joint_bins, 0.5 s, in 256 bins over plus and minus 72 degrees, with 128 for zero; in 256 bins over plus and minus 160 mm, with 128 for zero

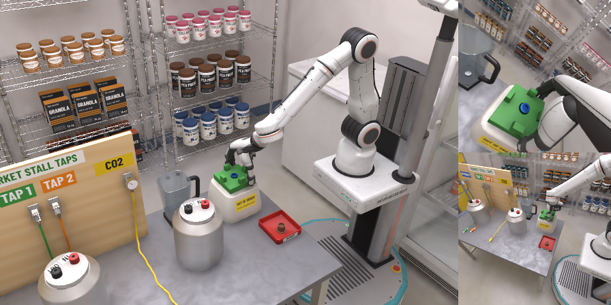R joints 5 8 126 -66 60 98, 502 -167 164, 0 0 -100, 8 -100 0, 114, tips 21 -1 177, 34 135 178, 9 135 178, -14 61 80, -31 60 72. Torso joints 463. Base. Camera 1150 932 1120, -40 -73 -56, -88 48 0

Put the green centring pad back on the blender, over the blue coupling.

128 129 128 127 127 130 186 129 126 128 128 129 128 128 129 128 128 128 128 128 128 128 128 128 128 128
